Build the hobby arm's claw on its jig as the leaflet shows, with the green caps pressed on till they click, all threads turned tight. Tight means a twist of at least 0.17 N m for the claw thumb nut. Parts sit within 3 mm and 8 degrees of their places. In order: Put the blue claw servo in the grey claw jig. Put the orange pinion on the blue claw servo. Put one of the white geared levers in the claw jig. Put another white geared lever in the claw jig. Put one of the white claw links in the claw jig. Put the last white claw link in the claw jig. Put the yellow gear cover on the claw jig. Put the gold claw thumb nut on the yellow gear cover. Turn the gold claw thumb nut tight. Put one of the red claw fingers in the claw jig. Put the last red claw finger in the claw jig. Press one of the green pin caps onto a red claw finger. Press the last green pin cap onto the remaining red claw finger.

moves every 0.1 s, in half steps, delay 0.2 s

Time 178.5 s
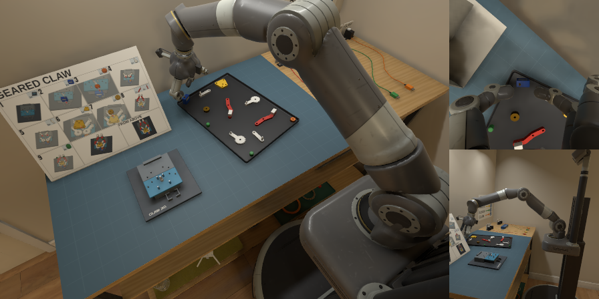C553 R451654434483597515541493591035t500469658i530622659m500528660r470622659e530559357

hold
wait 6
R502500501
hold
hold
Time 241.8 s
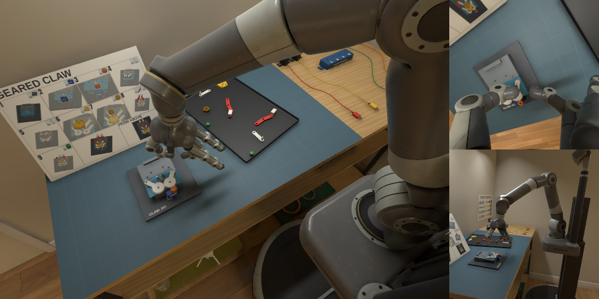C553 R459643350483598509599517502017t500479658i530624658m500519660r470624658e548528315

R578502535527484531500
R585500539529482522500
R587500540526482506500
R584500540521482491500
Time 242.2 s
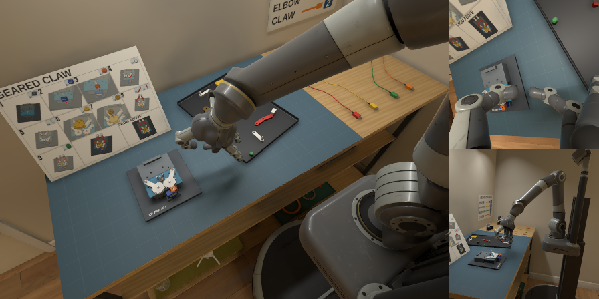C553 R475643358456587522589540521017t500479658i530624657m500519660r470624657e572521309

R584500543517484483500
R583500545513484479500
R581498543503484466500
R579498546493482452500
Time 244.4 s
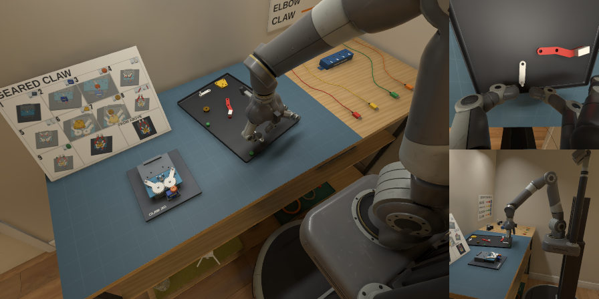C553 R523659382508599506581490558017t500479658i530624657m500519660r470624657e563524320

R499532502t500504500m500496500
R500530500t500505500m500495500
R500518500t500505500
R500508500t500504500m500495500
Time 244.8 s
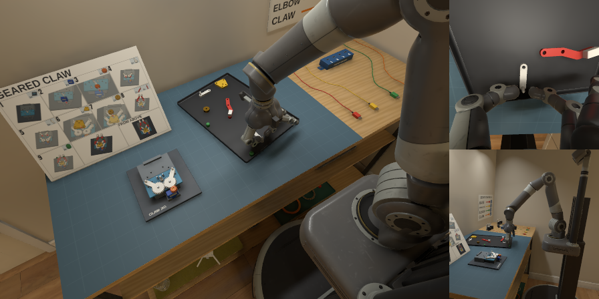C553 R523665382509599506581490558014t500480658i530624657m500518660r470624657e559526322

Rt500504500m500495500
Rm500495500
Rt500500499m500497499r500499501
Rt500501498i500495504m500496497r500495504
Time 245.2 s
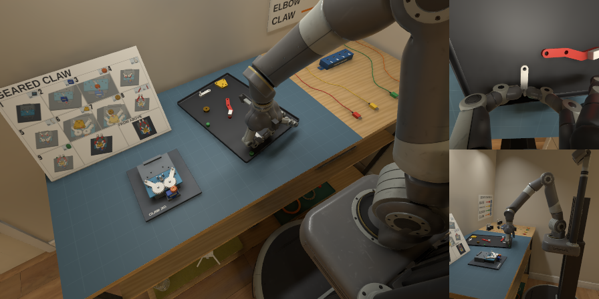C553 R523667382508599506581490558006t500484659i530624657m500513661r470624657e557526323

Ri500493506r500493506
Rt500504498i500493506m500494497r500492506
Rt500505498i500492506m500493497r500493506
Ri500493505r500492506
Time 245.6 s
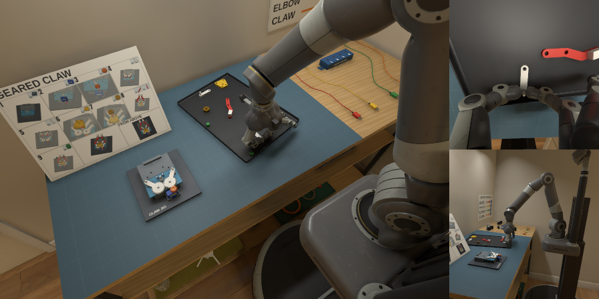C553 R523667382508599506581490558006t500483658i530620661m500512660r470620661e558526323

Rt500506497i500493505m500492496r500492505
Ri500492505m500491495r500494504
Ri500492505m500490495r500494504
R500498500t500507496i500493504m500489494r500493504
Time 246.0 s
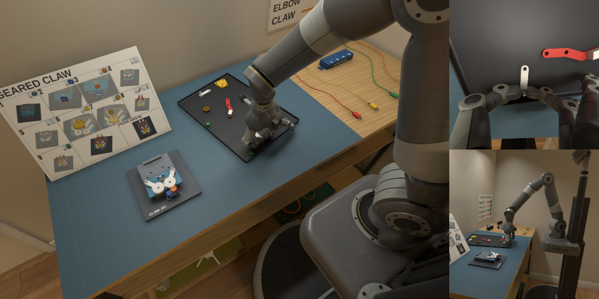C553 R523667382508599506581490558005t500484658i530612667m500513660r470610668e558526323

R500490500i500493504r500493504
R498478499t500508496i500493504m500488494r500494503
R497454497502496501500i500493504r500494503
R490432497505488507500i500494503r500494503
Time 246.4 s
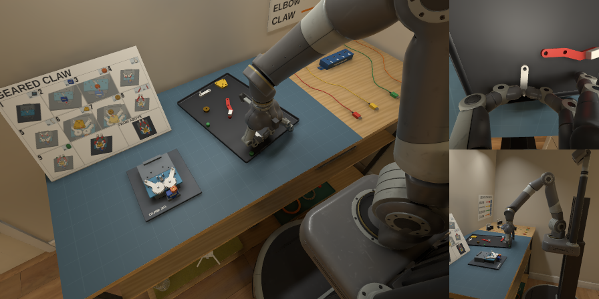C553 R523665382508599506581490558005t500484658i530603672m500513660r470603672e558526323

R474422488510474516500
R457426479517456523500t500508495i500497501m500488493r500496502
R442448472529440527500
R429470469537432531500
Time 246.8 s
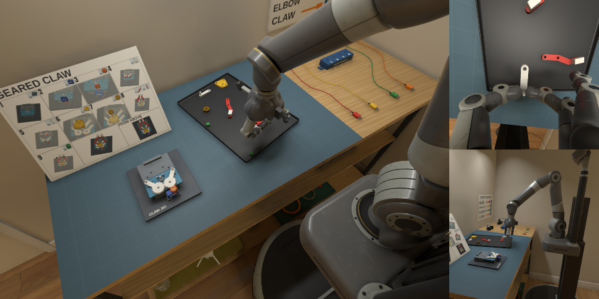C553 R519650381498599513571492570005t500484659i530596676m500512660r470597675e570522315

R424488466538430527500
R421498467538430520500
R419502468533430507500
R419502468528432495500
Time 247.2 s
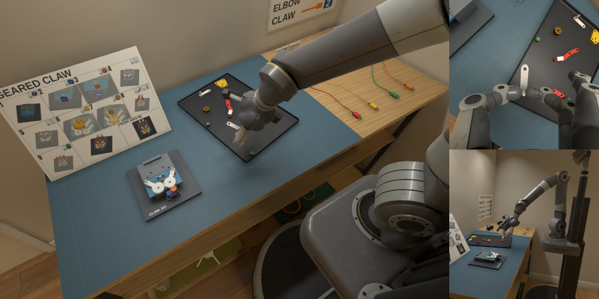C553 R502644374467590530530480593005t500484659i530595676m500512660r470595676e585520307

R418502470526434488500
R418500470527436486500
R417500468527434486500
R417500468526434485500
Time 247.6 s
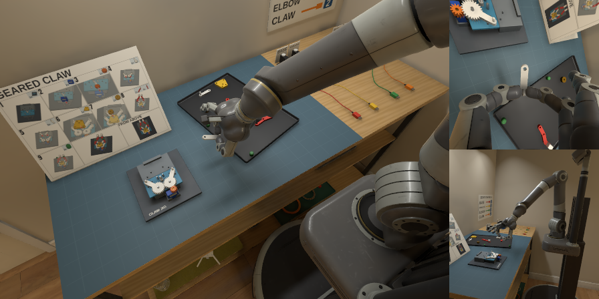C553 R484644367456585528479459589005t500484659i530595676m500512660r470595676e579520308

R418500470519434477500
R415500470514434468500
R416500473508434462500
R420502474502434457500
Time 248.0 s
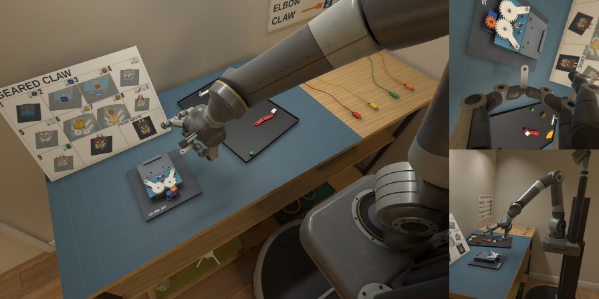C553 R465644360457588520433454557005t500484659i530595676m500512660r470595676e567522311

R429510479495442459500e398546534
R439520482493450462500
R461530487494466474500
R483536496493484486500
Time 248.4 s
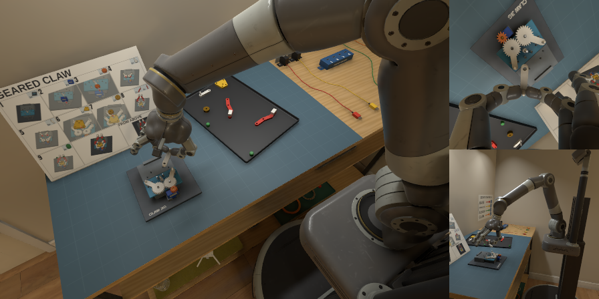C553 R449646354480598505404480517005t500484659i530595676m500512660r470595676e546530318

R496528499497494495500
R497516500
hold
hold
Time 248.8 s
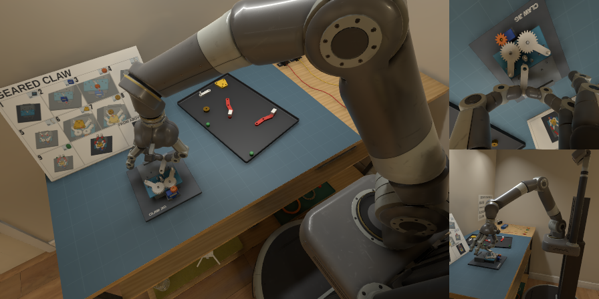C553 R445652352491600500401491505005t500484659i530595676m500512660r470595676e534538322

hold
hold
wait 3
R500502500500500497500
R500504500499500492500
